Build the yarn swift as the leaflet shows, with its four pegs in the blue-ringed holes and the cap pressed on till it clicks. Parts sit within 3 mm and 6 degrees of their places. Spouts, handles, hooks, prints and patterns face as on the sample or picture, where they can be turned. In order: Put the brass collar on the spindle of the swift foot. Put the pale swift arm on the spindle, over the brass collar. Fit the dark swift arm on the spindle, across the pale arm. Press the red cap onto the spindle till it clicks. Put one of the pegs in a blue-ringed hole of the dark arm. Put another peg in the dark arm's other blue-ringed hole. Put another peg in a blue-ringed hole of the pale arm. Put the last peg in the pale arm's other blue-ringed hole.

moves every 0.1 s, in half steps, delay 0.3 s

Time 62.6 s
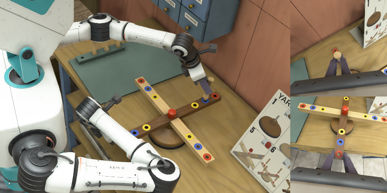C547 R498782457539589525554500416036e524724386 L576764507549587510519501402014e473713527

L500512500
L500514502
L500514502
L498514500
L498512500
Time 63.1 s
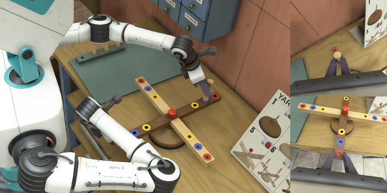C547 R498782457538589525554500416036e524724386 L576766506549587509518500402014e473715528

L500512500
L500518502
L500518502
R502502500500500500500 L502502500500500500500
L500502502
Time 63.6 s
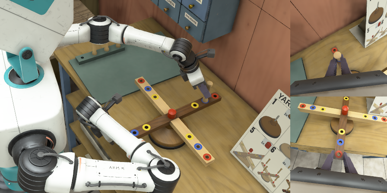C547 R498782457538589525554500416036e524724386 L576769506550586509518500402014e473716528

hold
L500502500
L500502500500500502500
hold
L500502500500500502530
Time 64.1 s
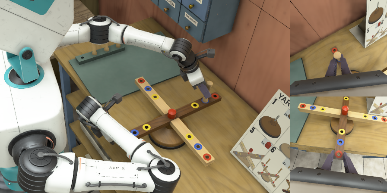C547 R498782457538589525554500416036e524724386 L576769507550586509518500402014e473716528

hold
hold
hold
hold
hold
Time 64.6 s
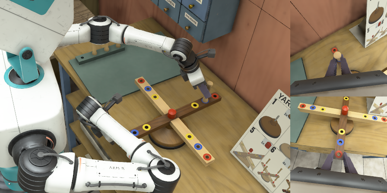C547 R498782457538589525554500416036e524724386 L576769507549587510518500402023e473716528

hold
hold
L500490500
L496482501
L479474497500496500500
L459472495500492500500
